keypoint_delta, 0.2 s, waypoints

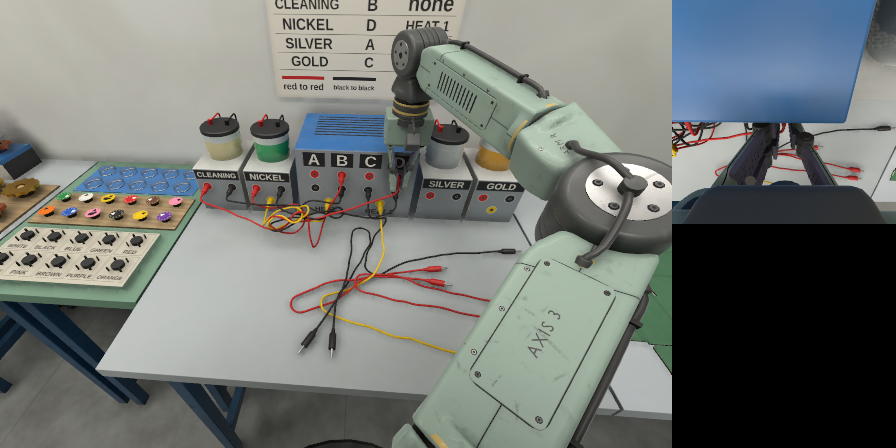R 135 371 561, 0 100 2, 100 0 -6, 11. Base. Camera 1301, 0 66 75, 100 0 0

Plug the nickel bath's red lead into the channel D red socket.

R500500501490500501510500499
